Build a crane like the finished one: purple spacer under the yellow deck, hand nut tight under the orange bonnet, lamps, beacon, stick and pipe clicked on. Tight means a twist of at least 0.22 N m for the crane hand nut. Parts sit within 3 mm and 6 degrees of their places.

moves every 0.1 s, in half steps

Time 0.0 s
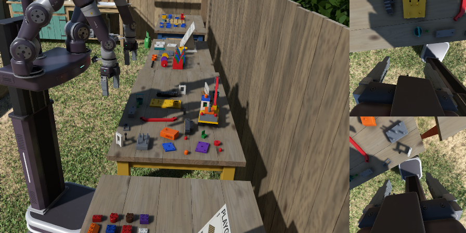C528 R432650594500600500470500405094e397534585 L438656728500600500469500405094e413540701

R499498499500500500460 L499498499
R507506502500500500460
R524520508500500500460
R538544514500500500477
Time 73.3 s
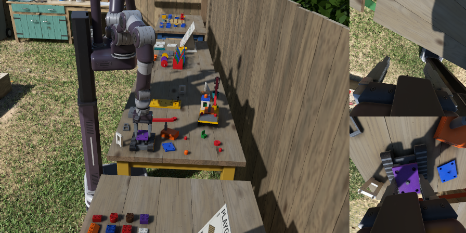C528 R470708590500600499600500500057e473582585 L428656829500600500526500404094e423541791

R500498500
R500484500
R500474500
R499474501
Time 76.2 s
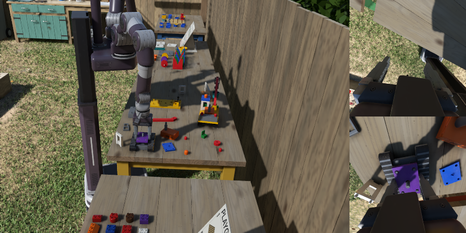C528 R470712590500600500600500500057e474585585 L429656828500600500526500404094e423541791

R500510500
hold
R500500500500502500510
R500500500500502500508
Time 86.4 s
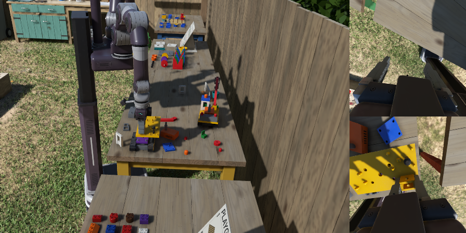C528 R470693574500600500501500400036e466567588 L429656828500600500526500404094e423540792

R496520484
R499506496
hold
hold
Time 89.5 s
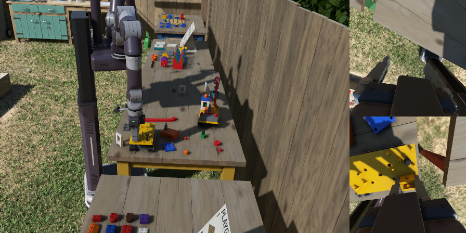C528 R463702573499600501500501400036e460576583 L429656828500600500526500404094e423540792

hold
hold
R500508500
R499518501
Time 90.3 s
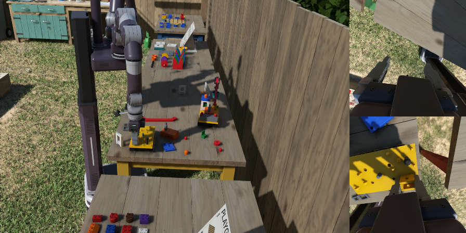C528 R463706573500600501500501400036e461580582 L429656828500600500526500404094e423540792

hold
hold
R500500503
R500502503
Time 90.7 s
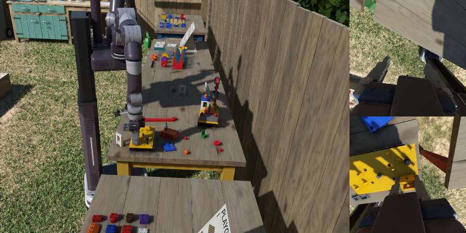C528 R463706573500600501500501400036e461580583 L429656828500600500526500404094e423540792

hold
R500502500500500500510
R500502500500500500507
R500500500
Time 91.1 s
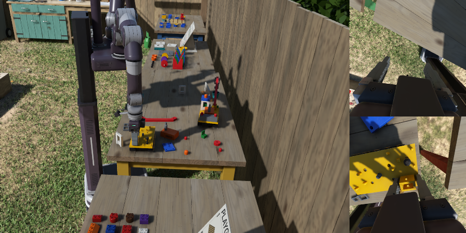C528 R463707573500600500500500400046e461581582 L429656828500600500526500404094e423540792

R500488500
R500478500
R500468500
R500464503
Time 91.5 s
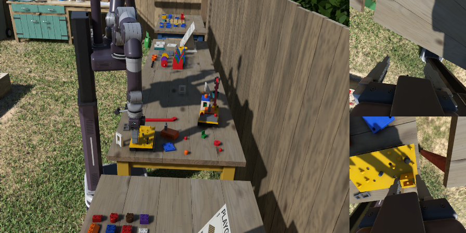C528 R463703573500600500500500400043e460576583 L429656828500600500526500404094e423540792

R500466500
R500472500
R501484501
hold
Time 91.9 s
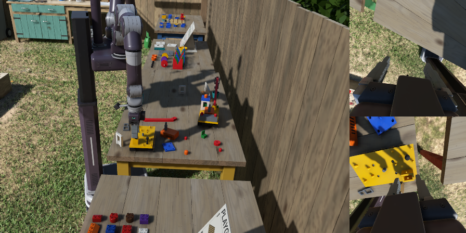C528 R463697573500600500500500400043e460571585 L429656828500600500526500404094e423540792

R500500500
hold
hold
R523492501500498500495
R550486500500496500500
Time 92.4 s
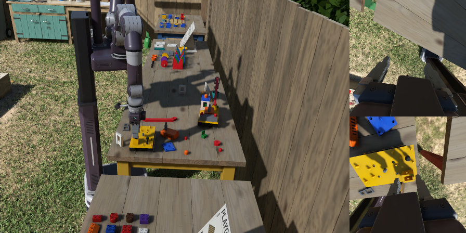C528 R465696573500600501500501400038e462571585 L429656828500600500526500404094e423540792

R574490499500494500500
R592496498500492500500
R603500499500490500500
R608502497500488500500
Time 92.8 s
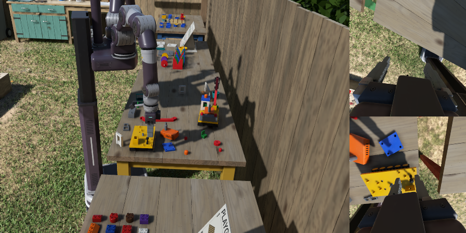C528 R484695573499600500506500400038e475571590 L429656828500600500526500404094e423540792

R608504500500488497500
R608506500500488497500
R606510499500488497500
R606516499500488497500
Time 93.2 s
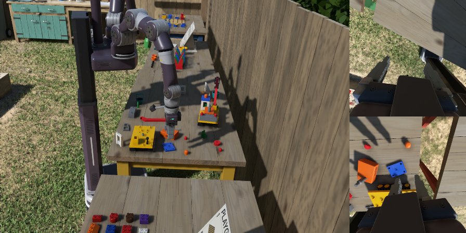C528 R508697573499600500515500401038e489577595 L429656828500600500526500404094e423540792

R598524499500490497500
R584534498499492499500
R554540499
R524538499500498497500
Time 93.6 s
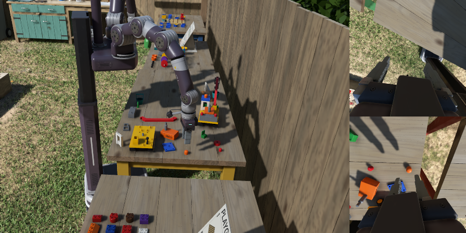C528 R525704573499600500521500402038e497589599 L429656828500600500526500404094e423540792

R506522500
hold
R499498499
hold
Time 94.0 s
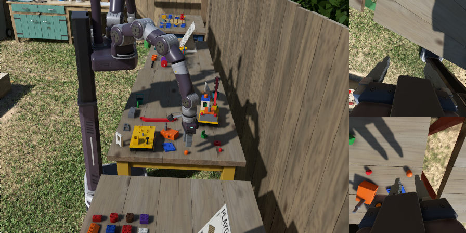C528 R526707573500600500521500402038e498592599 L429656828500600500526500404094e423540792

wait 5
R497498500
hold
hold
hold
R496518496
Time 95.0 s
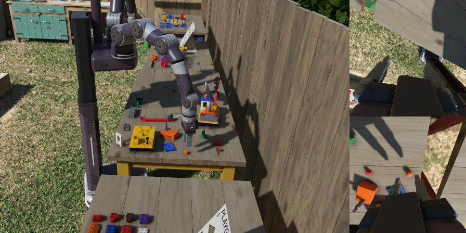C528 R526707573500600500521500402038e497592599 L429656828500600500526500404094e423540792

R495538491
R495546494
R497546497
R499540501
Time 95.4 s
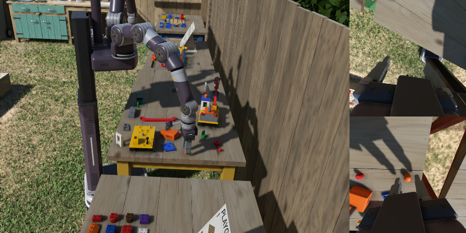C528 R526717571500600500521500402038e497602598 L429656828500600500526500404094e423540792

R499528501
R499512501
hold
hold
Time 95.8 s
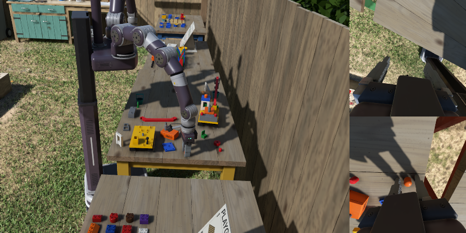C528 R526720571500600500521500402038e497606598 L429656828500600500526500404094e423540792

hold
R499500499500500500462
hold
R499498501
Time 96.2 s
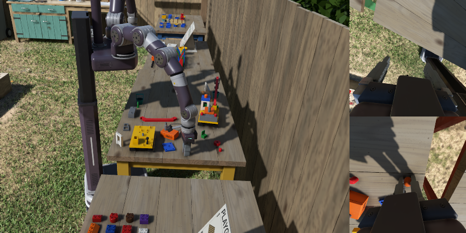C528 R526721571500600500521500402019e497606598 L429656828500600500526500404094e423540792

hold
hold
hold
R497478500
R493456501
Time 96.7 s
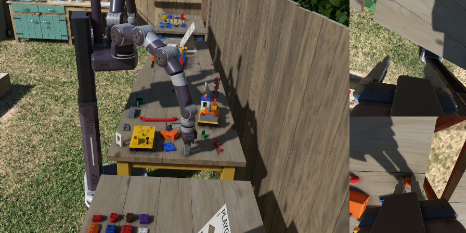C528 R525719571500600500521500402019e497604598 L429656828500600500526500404094e423540792

R477446511500496500500
R453446523501494501500
R431456532501492501500
R417472537501490501500
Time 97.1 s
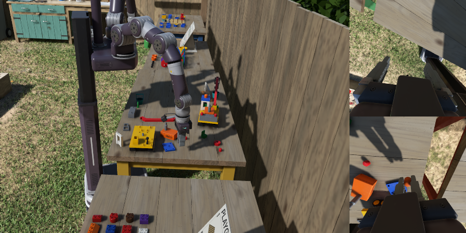C528 R516708576500600500525500403019e494588598 L429656828500600500526500404094e423540792

R415490539501492501500
R423504535501494501500
R448518524500494503500
R476526512
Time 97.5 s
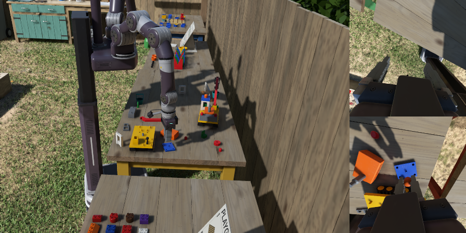C528 R501709583500600500531500405019e489584596 L429656828500600500526500404094e423540792

R490518504500500500500
R497506500
hold
hold
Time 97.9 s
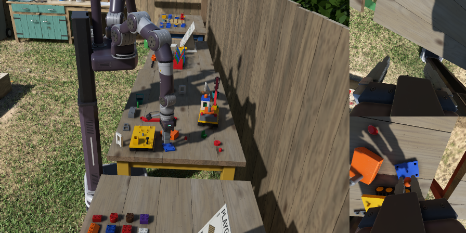C528 R500711583500600500530500405019e489586596 L429656828500600500526500404094e423540792

hold
hold
hold
R511508503500498500500
R521516505
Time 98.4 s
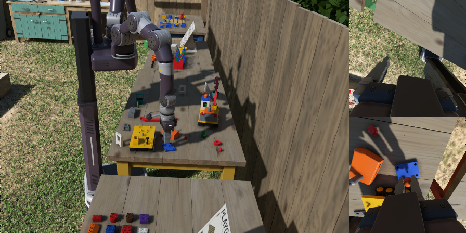C528 R501712584499600500531500405019e490587596 L429656828500600500526500404094e423540792

R517518503
R508514500
R500508500
hold
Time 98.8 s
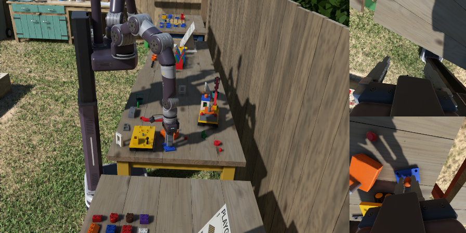C528 R503715584499600500531500405019e491591597 L429656828500600500526500404094e423540792

hold
hold
R500498500
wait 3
R499502499
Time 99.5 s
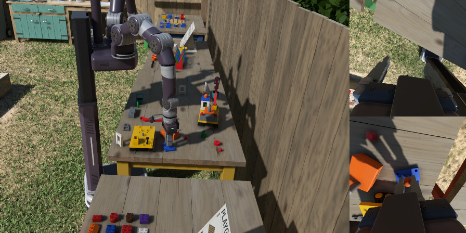C528 R503715584500600500531500405019e491591597 L429656828500600500526500404094e423540792

R499506499
R500508500
R500508500
hold
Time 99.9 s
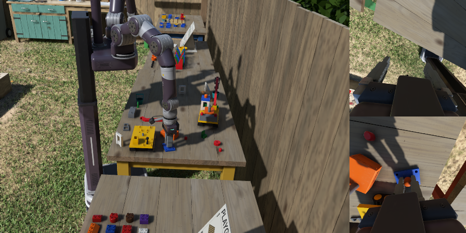C528 R504717584499600500531500405019e492593597 L429656828500600500526500404094e423540792

R499500501500500497500
hold
R499500499
hold
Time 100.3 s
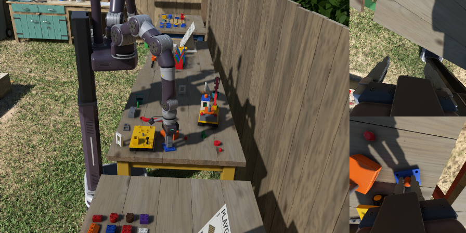C528 R503717584501600500531500405019e491593597 L429656828500600500526500404094e423540792

hold
R500506500
R499514501
R499516501
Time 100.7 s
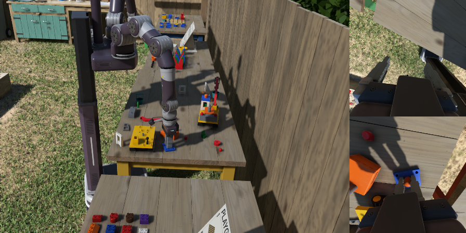C528 R503718584501600500531500405019e491594597 L429656828500600500526500404094e423540792

R499522501
hold
R499522501
hold
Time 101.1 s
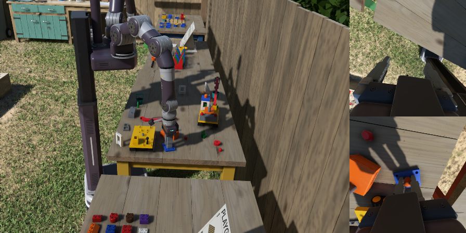C528 R504719584501600499531499405019e491594597 L428657829500600500526500404094e423540792

hold
hold
R499514501
R499506501
R499498501
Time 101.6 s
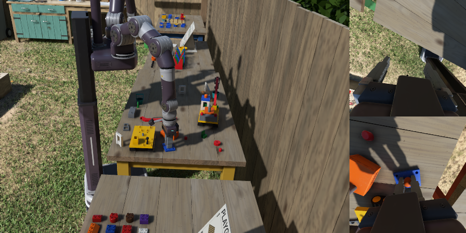C528 R504719584501600500531500405019e491594597 L429656828500600500526500404094e423540792

R499490501
hold
hold
hold
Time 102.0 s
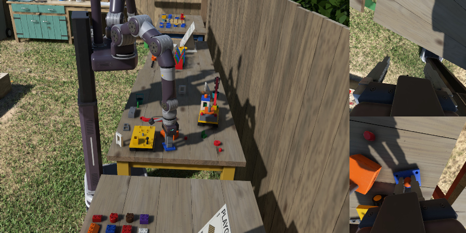C528 R503718584501600500531500405019e491593597 L429656828500600500526500404094e423540792

R499498499
hold
hold
hold
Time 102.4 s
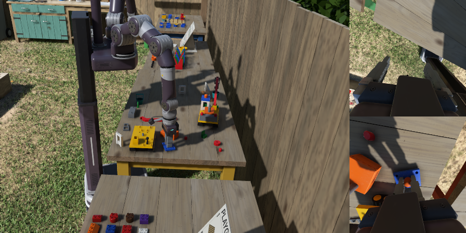C528 R503717584501600500531500405019e491593597 L429656828500600500526500404094e423540792

R500504500
R500508500
hold
R500500500500500500510
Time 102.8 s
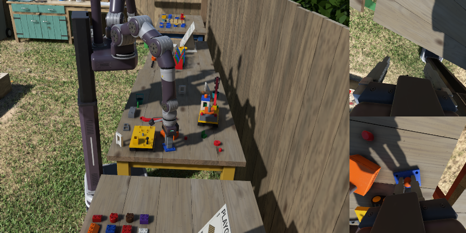C528 R504719584501600500531500405024e491594597 L429656828500600500526500404094e423540792

R499500501500500500508
R499498501
R497488500
R499478499
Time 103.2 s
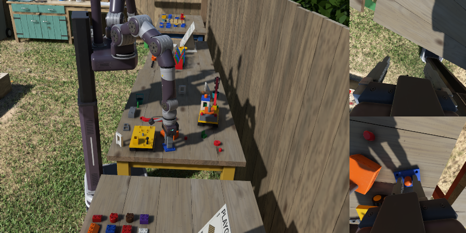C528 R503717584501600500531500405027e491593597 L429656828500600500526500404094e423540792

R500468500
R499464501
R499466501
R497472500
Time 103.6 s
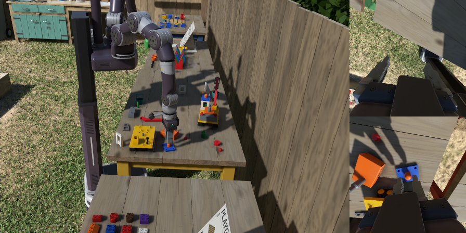C528 R503710584501600500531500405027e491586597 L429656828500600500526500404094e423540792

R499484499
hold
hold
hold
hold
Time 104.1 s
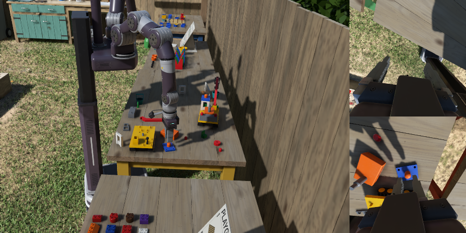C528 R503709584501600500531500405027e490584597 L429656828500600500526500404094e423540792

R499474501
R499454501
R499462501
R499480501
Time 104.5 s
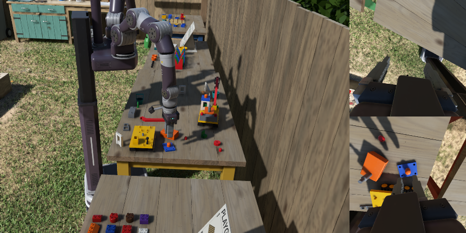C528 R503702584501600500531500405027e490578598 L429656828500600500526500404094e423540792

hold
R499498499
hold
R500498500
hold
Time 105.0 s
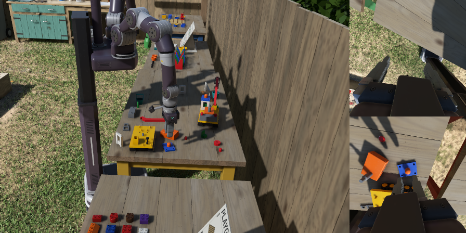C528 R503701584501600500531500405027e489577599 L429656828500600500526500404094e423540792

hold
B501498505
B502491518
B504483535
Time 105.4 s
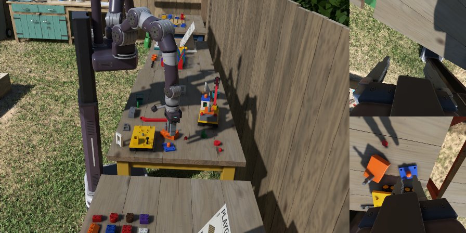C528 R508701586501600500535499406027e493577599 L424657827500600499530499405094e421540791

B506476550
B507472558
B507471558
B506475551
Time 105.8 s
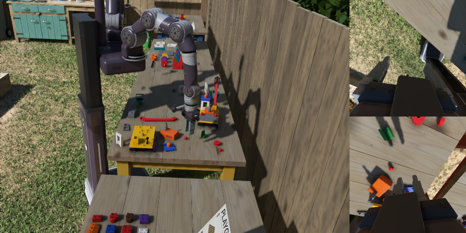C528 R532701592500600500550500414027e513577603 L408656815500600500546500411094e411540781

B505482539
B502491520
hold
hold
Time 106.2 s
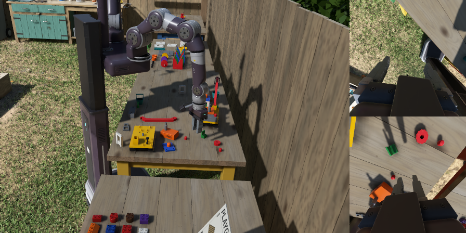C528 R539701596500600500555500416027e521577606 L403656812500600500551500414094e406540776

hold
hold
hold
hold
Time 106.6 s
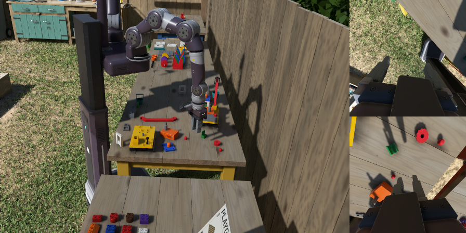C528 R538701596501600500555500416027e521577606 L403656812500600500550500414094e407540776

hold
hold
R501496499500500500507
R516490491500504500500
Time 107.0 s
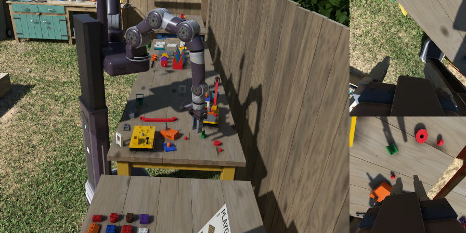C528 R539701595500600500554500416034e521577606 L403656812500600500550500414094e407540776

R533484483500510500500
R555488473500518500500
R572494465500524500500
R580500460500528500500
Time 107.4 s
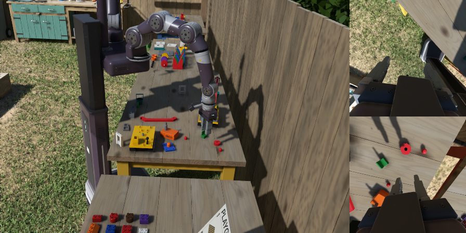C528 R552699589500600500541500409034e524579606 L403656812500600500550500414094e407540776

R585506459500530500500
R577516463500528500500
R565524467500524500500
R539530480499514499500
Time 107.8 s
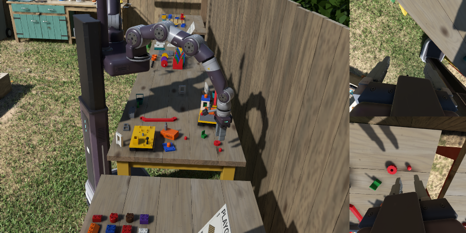C528 R568703581499600500523501403034e528593604 L403656812500600500550500414094e407540776

R517532492
R504520499500502497500
hold
hold
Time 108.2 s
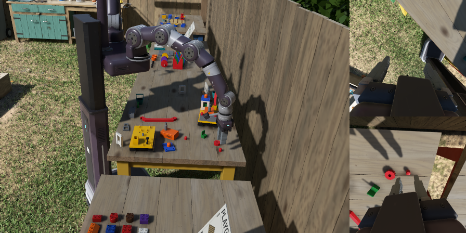C528 R569707581500600500521500402034e528599604 L403656812500600500550500414094e407540776

R499498499
hold
hold
hold
R499518499
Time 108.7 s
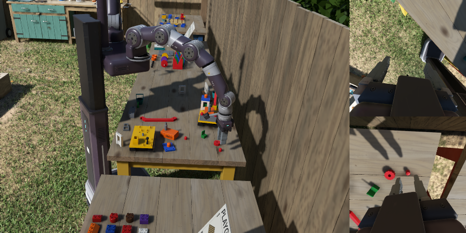C528 R570707581500600500521500402034e528599604 L403656812500600500550500414094e407540776

R499538499
R499548499
R500548497499500499500
R499540499
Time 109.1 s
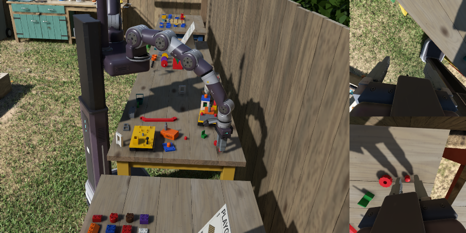C528 R570718580500600500521500402034e527610605 L403656812500600500550500414094e407540776

R497528500
R500512500
R500502500
hold
R497498500500500500466
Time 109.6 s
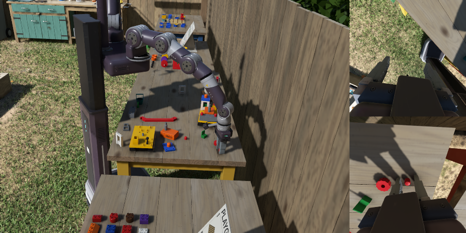C528 R570721580500600500521500402034e527615605 L403656812500600500550500414094e407540776

hold
hold
hold
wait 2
R500478500
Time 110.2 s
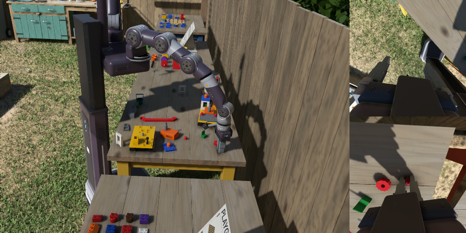C528 R570721580500600500521500402015e527615605 L403656812500600500550500414094e407540776

R499454501
R491436511
R479430525
R468432544
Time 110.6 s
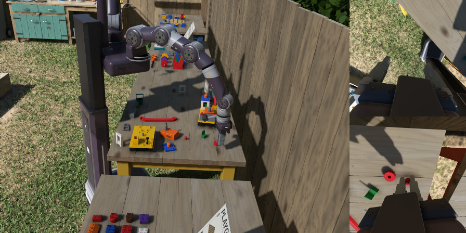C528 R568709583501600499521499402015e528598605 L403656812500600500550500414094e407540776

R453438564
R445450576
R444462580
R440470582
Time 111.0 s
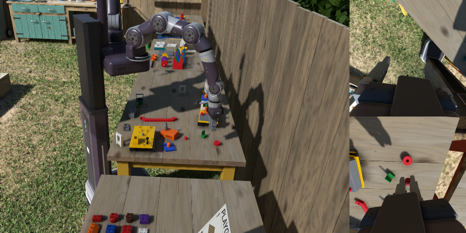C528 R557698598501600499521499402015e527579612 L403656812500600500550500414094e407540776

R438474583
R440478585
R440484585
R441488580500500503500
